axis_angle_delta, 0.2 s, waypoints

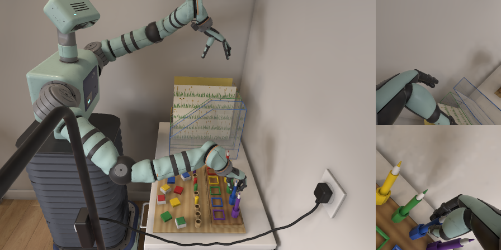R 672 -313 105, 4 1 -100, 100 0 4, 8, tips 12 30 105, 21 49 106, 5 50 105. L 601 36 490, 0 0 -100, -100 0 0, 81, tips 13 10 103, 18 -89 104, 3 -90 105. Camera 444 -965 799, 5 84 -54, 100 -3 5

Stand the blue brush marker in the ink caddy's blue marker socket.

right position: 0.0 0.1 0.0; gripper: 1.0; thumb: 0.0 -0.1 0.0; index: 0.0 0.1 0.0; middle: 0.0 0.2 0.0
left position: 0.0 0.0 0.0
